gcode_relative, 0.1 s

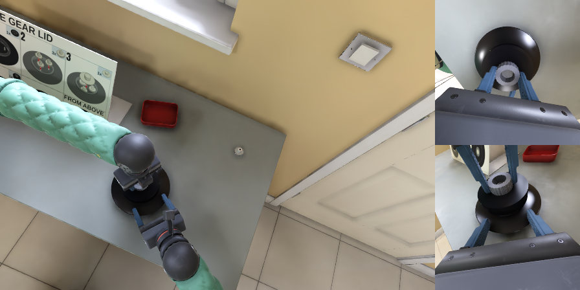R 609 22 34, 36 77 -52, 91 -42 0, 80. L 638 85 76, 0 0 -100, 96 -27 0, 46. Camera 471 -118 905, 44 10 -89, 57 -80 18

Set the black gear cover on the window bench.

T1 G91 G1 X0.0 Y-0.1 Z0.0 A0.0 B0.0 C0.0 S80.0
T2 G91 G1 X0.0 Y-0.1 Z0.0 A0.0 B0.0 C0.0 S36.4
